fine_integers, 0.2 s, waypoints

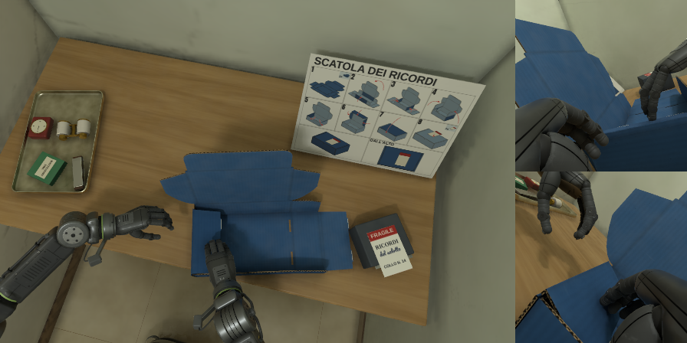R 541 -82 847, 20 22 -95, 81 50 29, 71, tips 13 0 104, 17 83 105, 4 83 105, -11 86 102, -23 77 91. L 576 66 870, 2 -60 -80, -66 60 -46, 33, tips 12 -18 105, 18 -66 105, 3 -61 105, -11 -62 102, -23 -63 92. Base. Camera 495 -219 1769, 32 10 -94, 27 -96 -1
54069,-8166,84722,14621,26651,4528,7091,1310,-34,10403,1710,8348,10502,378,8285,10481,-1058,8552,10197,-2299,7679,9108,57582,6552,87027,9892,-26221,8817,3340,1225,-1783,10460,1772,-6635,10507,325,-6132,10515,-1057,-6206,10239,-2328,-6339,9211,0,0,0

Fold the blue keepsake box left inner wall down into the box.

54071,-8130,84609,14613,26685,4488,6790,1245,169,10447,1716,8069,10562,379,8291,10476,-1060,8532,10201,-2341,7781,9020,56937,6196,87487,8190,-28136,8674,1968,1275,-2488,10310,1760,-6418,10525,324,-5929,10466,-1059,-6187,10236,-2323,-6322,9211,1,0,0
